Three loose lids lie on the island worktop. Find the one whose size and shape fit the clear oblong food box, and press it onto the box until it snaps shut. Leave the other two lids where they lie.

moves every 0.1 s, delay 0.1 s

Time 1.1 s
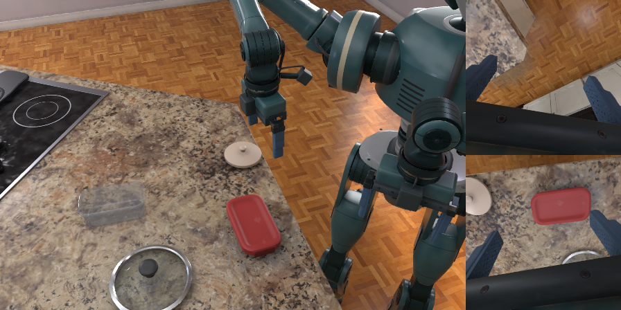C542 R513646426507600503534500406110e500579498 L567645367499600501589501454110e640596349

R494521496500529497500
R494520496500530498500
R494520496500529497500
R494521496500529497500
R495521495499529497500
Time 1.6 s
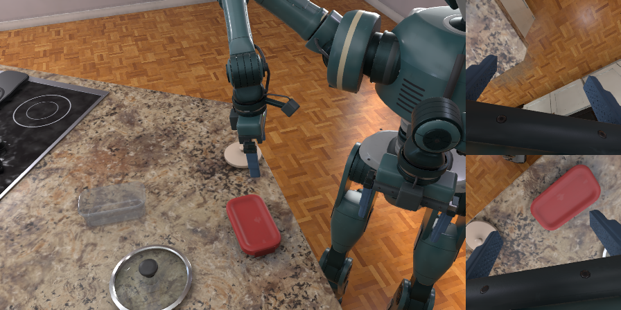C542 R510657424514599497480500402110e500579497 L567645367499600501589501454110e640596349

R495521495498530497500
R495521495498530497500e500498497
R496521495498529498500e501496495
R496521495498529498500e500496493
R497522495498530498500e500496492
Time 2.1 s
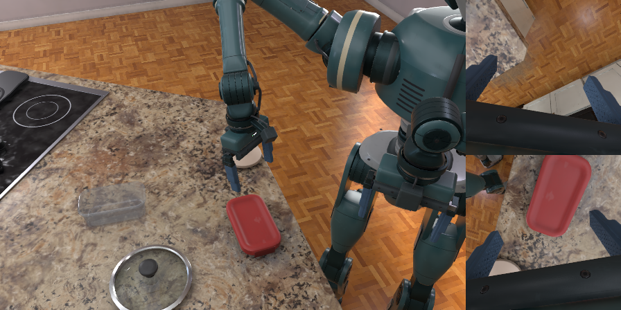C542 R507669421515598486432500427110e499579495 L567645367499600501589501454110e640596349

R497521496498529499500e500494489
R498519496497526499500e501492486
R498517496497521499500
R499515497498515499500
R500510498499508500500
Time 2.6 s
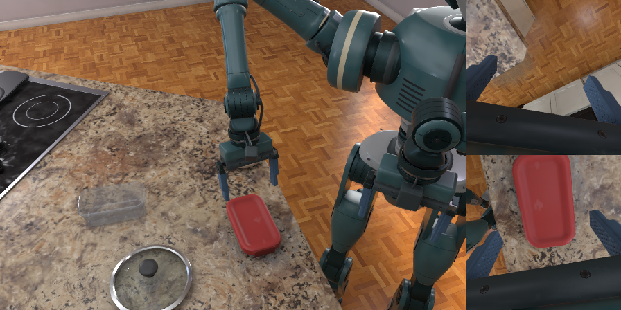C542 R506680419509597476406500466110e499576489 L567645367499600501589501454110e640596349

R500504499500503500500
hold
R500500500
hold
R501506499
R501515496
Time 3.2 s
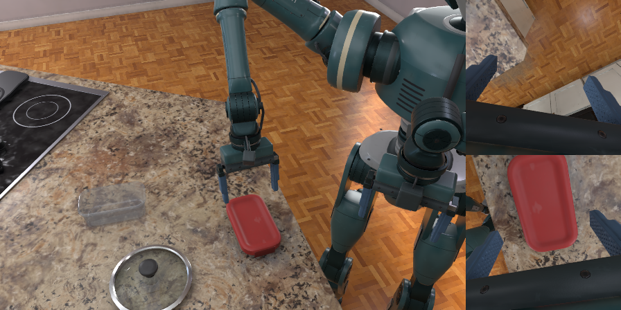C542 R506681419508597475404500470110e498576485 L567645367499600501589501454110e640596349

R500526493
R500534490
R501534491
R502530492
R503524494e494515479
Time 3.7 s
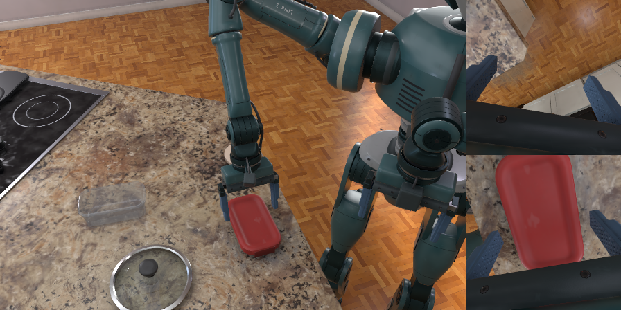C542 R506695415508597476405500470110e494581471 L567645367499600501589501454110e640596349

R502517496e494516491
R500509498e495511500
hold
hold
R500500500500499501475
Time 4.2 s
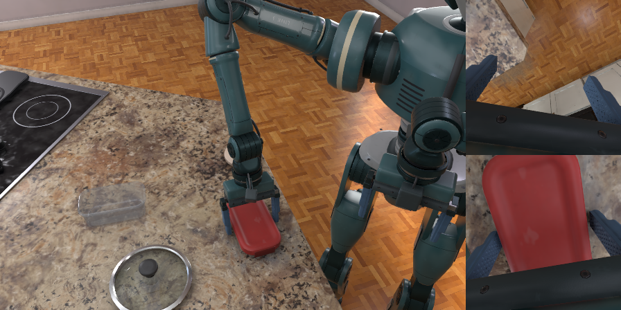C542 R507703413508597475405500470110e491587466 L567645367499600501589501454110e640596349

R500500500
R500500500500500500500
hold
hold
hold
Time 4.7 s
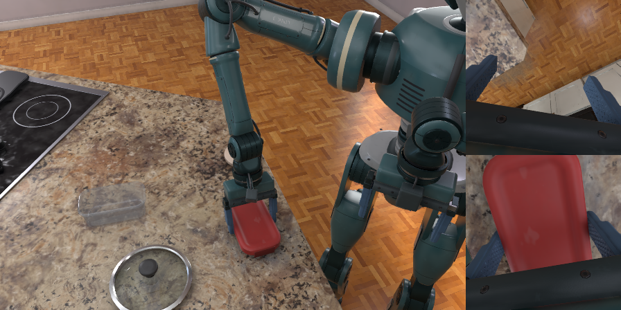C542 R507703413507597475405500470097e492587465 L567645367499600501589501454110e640596349

R500488500
R499475500500501500500
R494462500500509500500
R486455502500518500500
R471458503500523500500
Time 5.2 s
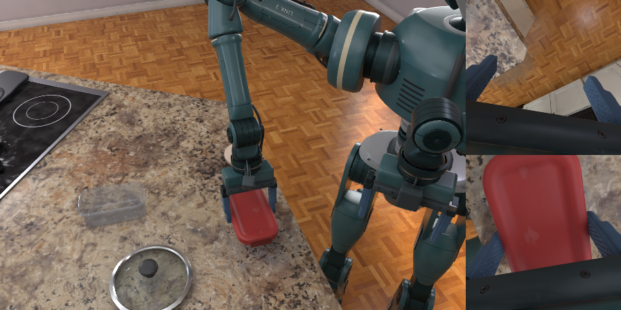C542 R505691413505597474402500479097e494581472 L567645367499600501589501454110e640596349

R458469505501526500500
R449483506501528500500e506495514
R445494507500528500500e502499504
R443499507500528501500e498503500
R443500508501528501500e496505496
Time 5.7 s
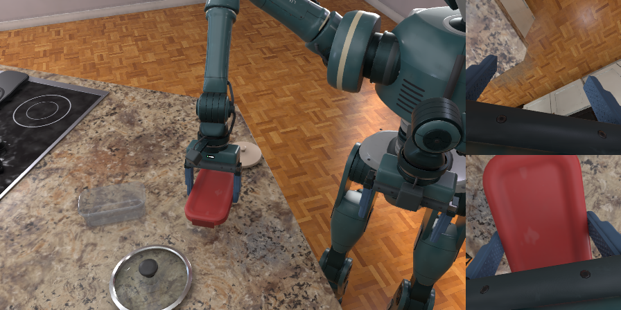C542 R481680416494597475404501527097e498576484 L567645367499600501589501454110e640597349

R443500508501528501500
R444500508500528501500
R444500508500528501500
R444501508500528501500
R444501508500528501500
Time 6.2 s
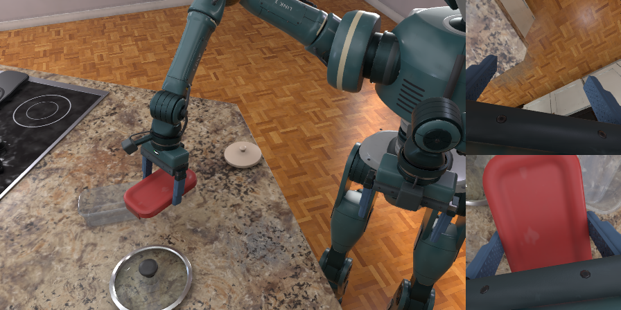C542 R450679421482597482431500572097e495581481 L567645367499600501589501454110e640597349

R446500509500527501500
R448501508500526500500
R454505507500523500500
R467511506501517501500
R481514503501511501500
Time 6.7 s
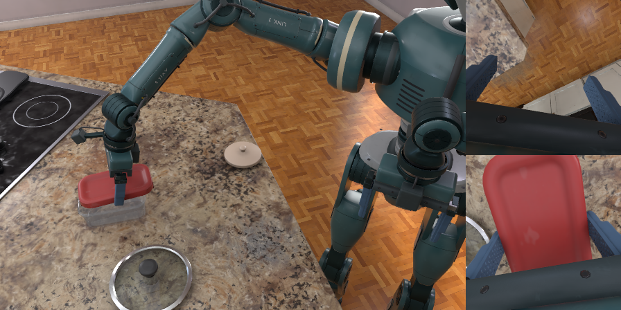C542 R424681425476597493471500596097e490591470 L567645367499600501589501454110e640597349

R492509501500505501500
hold
R500500500
hold
R500501500
R500503499500500498500
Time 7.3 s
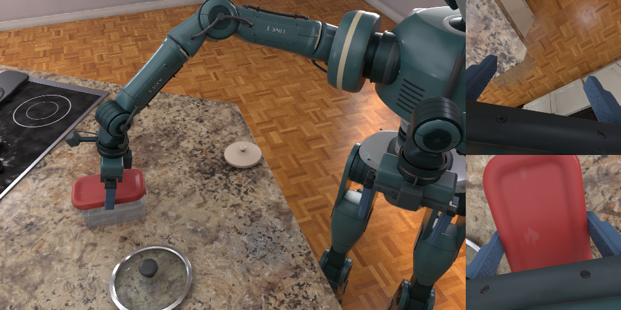C542 R420685426475597495478500598097e488596466 L567645367499600501589501454110e640597349

R500506498501500497500
R500507498501500497500
R500506498
R502504500501500500500
R504503501502500501500
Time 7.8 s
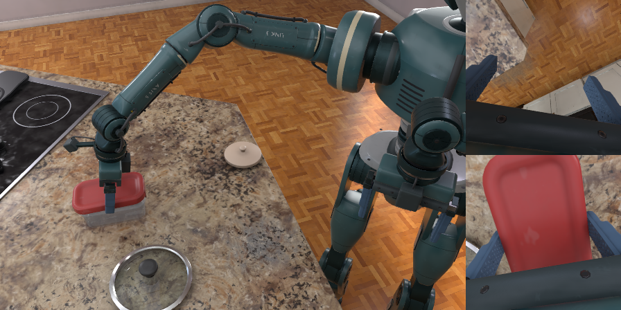C542 R420687425479598496478500598097e488599464 L567645367499600501589501454110e640597349

R503502500503500503500
R502503500505500505500
R500504499505500504500
R499504500505500502500
R499503502
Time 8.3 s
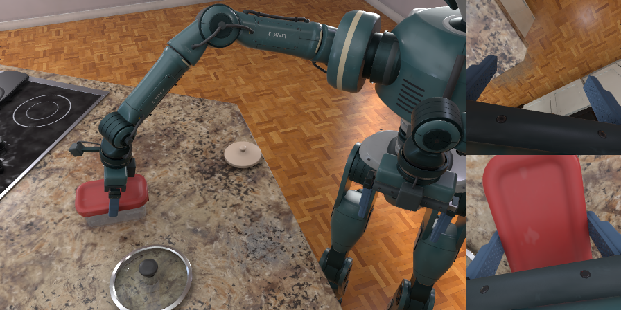C542 R422689425473596502478492597097e489597460 L567645367499600501589501454110e640597349

R499502504499500500500
R499502503495500499500
R500503502492500498500
R500505501493500498500
R500506501496500499500
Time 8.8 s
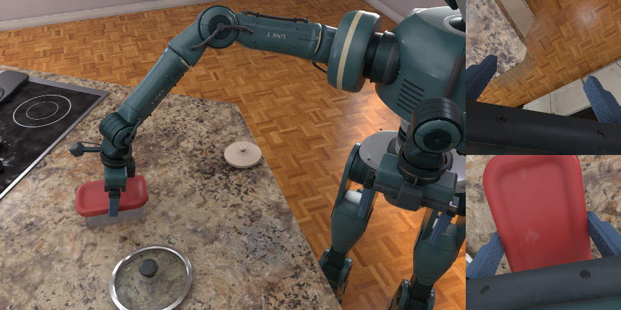C542 R421691426474597498478496597097e488598463 L567645367499600501589501454110e640597349

hold
R500501499
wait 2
R500500500
R500503500
R500505500
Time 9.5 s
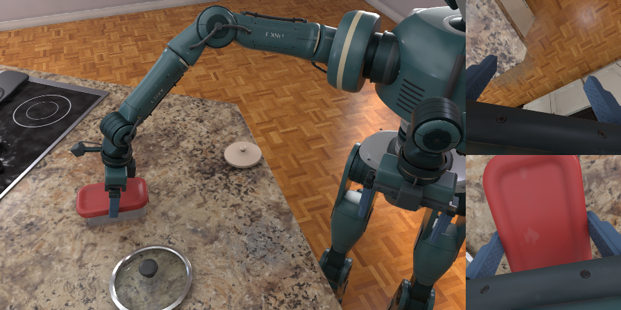C542 R421692426475597495478500598097e488599465 L567645367499600501589501454110e640597349

R500508501
R500511501
R500513501
R500514501
R500514500
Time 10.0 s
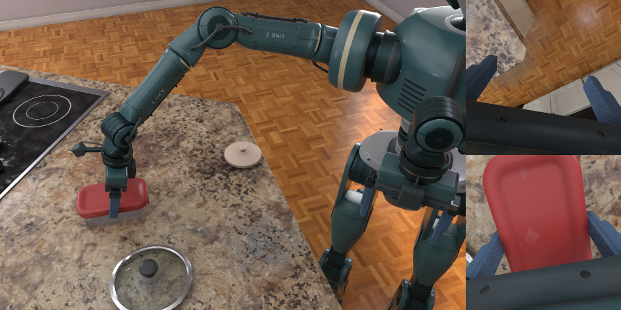C542 R421693426474596494478500598097e487600465 L568645367499600501589501454110e640597349

R500515500
R500516500
hold
hold
hold
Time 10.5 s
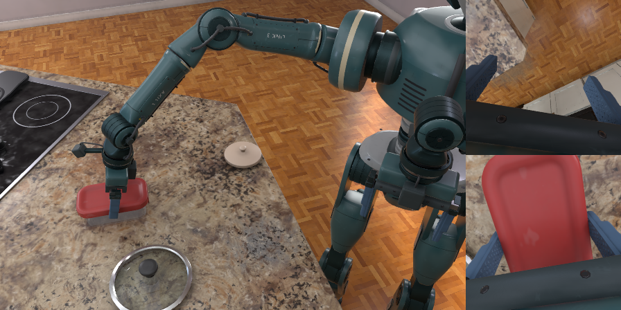C542 R421693426474596494478500598098e487601464 L568645367499600501589501454110e640597349

R501510500
R501506500
R501503500
R501502500500500499513
R500501500
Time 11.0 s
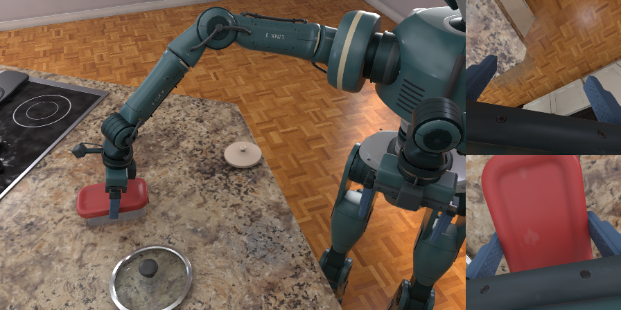C542 R421693426474596495478500598097e487600464 L567645367499600501589501454110e640597349

R500501500
hold
R501498500
R502490501
R504481501
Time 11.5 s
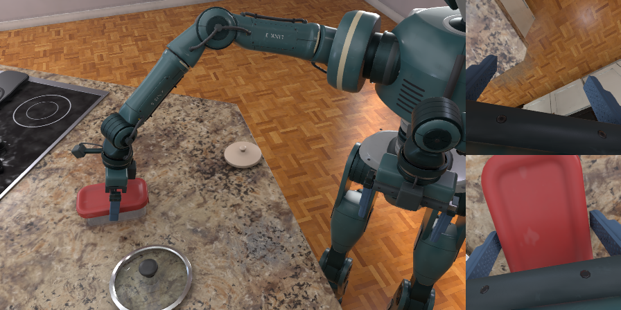C542 R421693426475597495478500598110e487600464 L567645367499600501589501454110e640597349

R508469502
R512460503
R519458505
R523462507
R522470507
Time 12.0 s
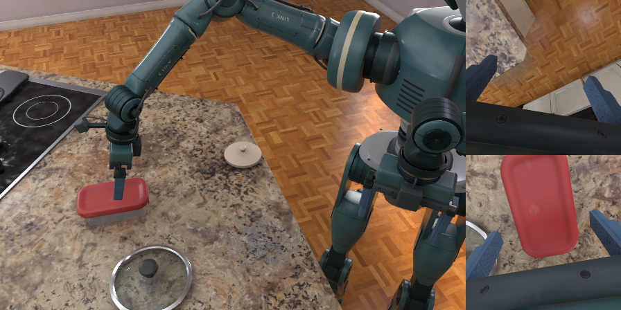C542 R428674428475597494478500598110e492586471 L567645367499600501589501454110e640597349

R518478506
R510488503
R503496501
hold
hold
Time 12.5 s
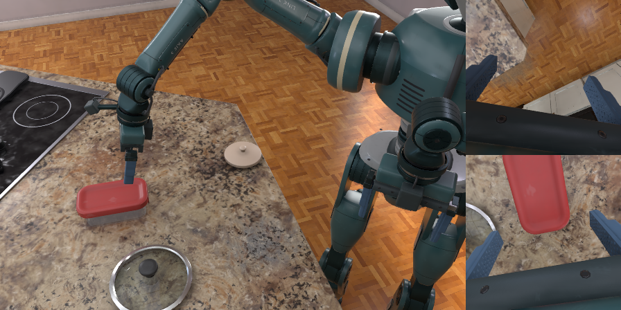C542 R434666430475597494478500598110e497577477 L567645367499600501589501454110e640597349

hold
hold
hold
hold
hold
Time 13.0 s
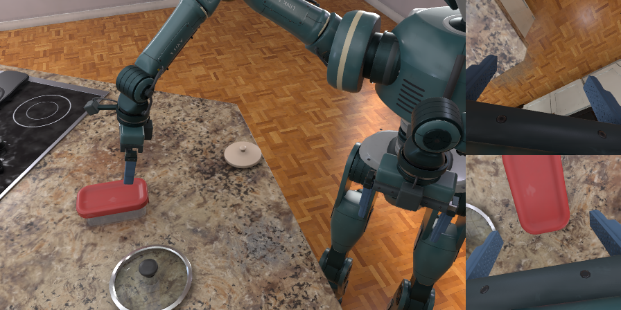C542 R434666430475597495478500598110e497577477 L567645367499600501589501454110e640597349

hold
hold
hold
hold
hold
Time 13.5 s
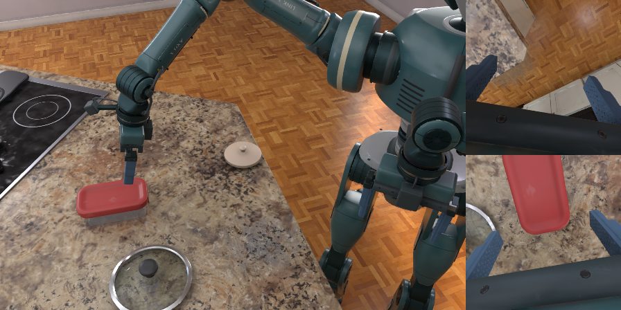C542 R434666430475597495478500598110e497577477 L567645367499600501589501454110e640597349

done
